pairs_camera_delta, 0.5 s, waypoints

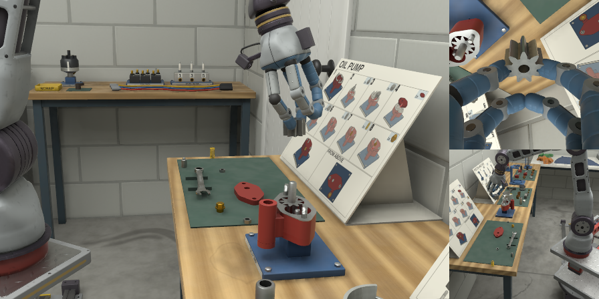R 134 -56 777, 32 94 7, 52 -24 82, 24, tips 19 -20 146, 18 20 147, -18 7 141, -18 -5 141. Camera 343, 2 -96 -26

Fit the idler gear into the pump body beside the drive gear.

position x=-11 y=+52 z=-114 rotation rx=-0.4 ry=+0.4 rz=+0.2 grip=-14 thumb thumb_x=+0 thumb_y=+14 thumb_z=-5 index index_x=+0 index_y=-22 index_z=-9 middle middle_x=+0 middle_y=-6 middle_z=-2 ring ring_x=+0 ring_y=+6 ring_z=-3
